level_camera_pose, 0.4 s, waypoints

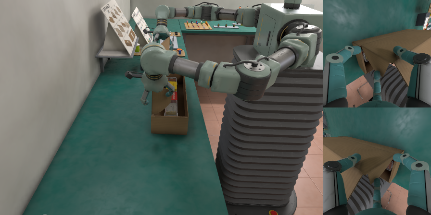R 1 443 1365, -4 79 -61, 45 56 70, 85, tips 0 -51 146, 43 25 146, -44 25 147. L -17 442 875, 0 79 61, -40 -56 72, 84, tips 0 51 146, 43 -25 146, -43 -25 147. Base. Camera 1436, 1 50 86, 100 -2 0
R500611591496579439545556570085t500500500i500500500m500500500 L496611469500579561460444572084t500500500i500500500m500500500 B500500500

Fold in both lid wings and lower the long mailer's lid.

R504609589489570430517571568084m501499499 L499609471494570571488429569084m501501500
